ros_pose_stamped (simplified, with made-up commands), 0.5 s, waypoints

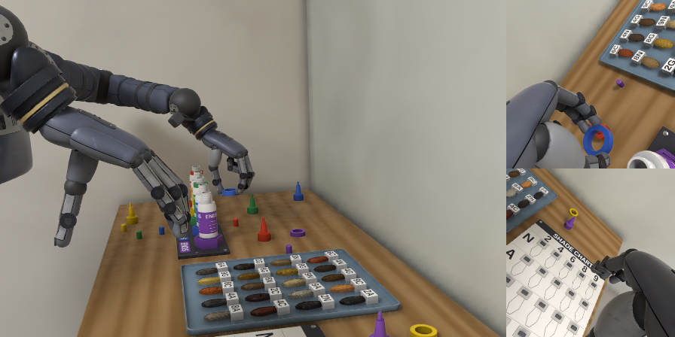R 406 -315 237, 0 0 -100, 96 30 0, 96, tips 15 -12 123, 21 106 124, 4 106 125, -13 107 122, -28 104 102. L 466 336 135, 1 0 -100, -97 23 -1, 30, tips 15 -22 125, 23 -67 125, 6 -66 125, -10 -40 60, -21 -40 54. Base. Camera 573 -849 395, -5 98 -18, 100 4 -5
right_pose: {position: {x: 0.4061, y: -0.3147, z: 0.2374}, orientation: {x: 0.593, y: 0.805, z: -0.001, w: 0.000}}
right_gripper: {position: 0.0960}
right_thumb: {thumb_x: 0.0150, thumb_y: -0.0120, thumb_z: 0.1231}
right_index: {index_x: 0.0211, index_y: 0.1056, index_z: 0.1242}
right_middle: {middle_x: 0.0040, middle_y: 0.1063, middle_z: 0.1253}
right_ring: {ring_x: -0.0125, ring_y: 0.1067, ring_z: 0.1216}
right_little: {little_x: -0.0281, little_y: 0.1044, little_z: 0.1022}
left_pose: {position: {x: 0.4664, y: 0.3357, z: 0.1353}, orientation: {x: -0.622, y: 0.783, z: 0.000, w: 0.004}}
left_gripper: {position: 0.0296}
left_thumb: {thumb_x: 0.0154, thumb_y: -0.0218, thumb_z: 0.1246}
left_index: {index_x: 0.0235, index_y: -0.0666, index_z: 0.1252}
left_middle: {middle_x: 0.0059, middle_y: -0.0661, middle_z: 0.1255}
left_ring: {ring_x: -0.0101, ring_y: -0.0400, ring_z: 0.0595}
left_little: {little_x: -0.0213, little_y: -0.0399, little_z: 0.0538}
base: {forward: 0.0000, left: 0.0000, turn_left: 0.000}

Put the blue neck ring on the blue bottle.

right_pose: {position: {x: 0.4058, y: -0.3147, z: 0.2375}, orientation: {x: 0.593, y: 0.805, z: -0.001, w: 0.001}}
left_pose: {position: {x: 0.3985, y: 0.4006, z: 0.1619}, orientation: {x: -0.743, y: 0.669, z: 0.002, w: -0.001}}
left_gripper: {position: 0.0146}
left_thumb: {thumb_x: 0.0151, thumb_y: -0.0327, thumb_z: 0.1226}
left_index: {index_x: 0.0235, index_y: -0.0624, index_z: 0.1241}
left_middle: {middle_x: 0.0059, middle_y: -0.0601, middle_z: 0.1235}
left_ring: {ring_x: -0.0100, ring_y: -0.0419, ring_z: 0.0564}
left_little: {little_x: -0.0213, little_y: -0.0409, little_z: 0.0518}
